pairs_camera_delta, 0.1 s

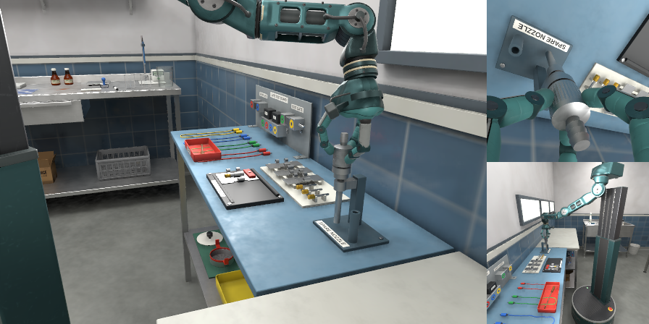R 208 -23 742, -7 82 57, -26 -57 78, 32, tips 0 -24 151, 21 12 152, -20 12 152. Base. Camera 406, 0 -95 -32

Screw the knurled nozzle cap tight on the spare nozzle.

position x=-1 y=-1 z=+0 rotation rx=+0.1 ry=+28.4 rz=+9.7 grip=-15 thumb thumb_x=+0 thumb_y=+23 thumb_z=-11 index index_x=-29 index_y=-17 index_z=-18 middle middle_x=+28 middle_y=-16 middle_z=-18 | base forward=+0 left=+0 turn_left=+0.0
